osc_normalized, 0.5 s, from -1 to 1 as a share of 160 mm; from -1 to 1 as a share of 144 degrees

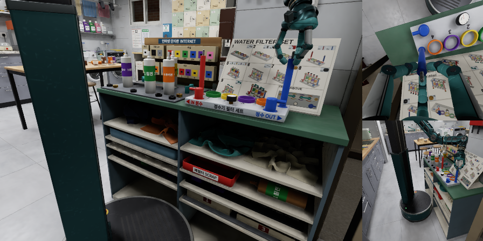R 557 -131 949, 0 1 -100, 21 98 1, 23, tips 0 -21 152, 17 10 152, -17 10 151. Base. Camera -57 -603 983, 39 85 -35, 91 -41 2

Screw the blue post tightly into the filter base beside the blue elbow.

[-0.002, 0.000, 0.002, 0.000, -0.002, 0.429, 0.74, 0.000, 0.009, 0.004, -0.010, -0.007, 0.009, 0.013, -0.005, 0.006, 0.000, 0.000, 0.000]
